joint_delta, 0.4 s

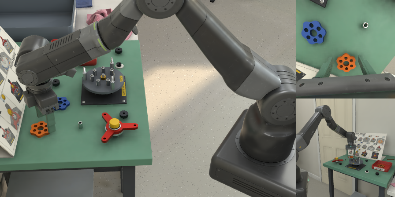R joints -34 54 63 0 62 148, 609 289 869, 0 0 -100, -91 41 0, 65. Torso joints 432. Base. Camera -81 912 1705, 38 -66 -64, -85 -52 3

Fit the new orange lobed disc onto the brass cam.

R500508506500486499500
